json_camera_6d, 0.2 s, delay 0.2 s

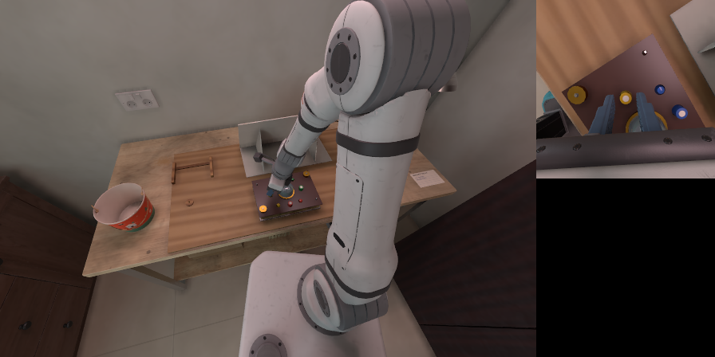R 11 40 744, -25 51 82, 24 -79 57, 28. Base. Head 5 54. Camera 1543, 0 -59 -81
{"arm": {"position": [0.011, 0.040, 0.744], "rotation": [-0.938, -0.339, -0.076, 0.239, -0.788, 0.567], "gripper": 0.028}, "base": [0.000, 0.000, 0.000], "head": [0.083, 0.943]}

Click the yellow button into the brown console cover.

{"arm": {"position": [0.011, 0.029, 0.727], "rotation": [-0.938, -0.339, -0.077, 0.238, -0.787, 0.569], "gripper": 0.028}, "base": [0.000, 0.000, 0.000], "head": [0.082, 0.943]}
